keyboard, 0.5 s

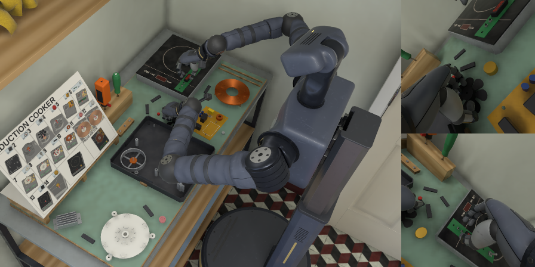R 50 1291 1303, 0 100 0, -93 0 37, 24, tips 15 27 125, 23 67 125, 7 67 126, -10 40 66, -22 39 59. L 11 1415 1157, 0 100 0, 66 0 -75, 22, tips 17 -21 106, 17 -73 107, 6 -43 74, -10 -40 66, -22 -39 59. Base. Camera 2253, 7 79 61, 100 -8 0

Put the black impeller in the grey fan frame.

R> x1 L> r1 x10 thumb 0 -2 0 index 2 7 1
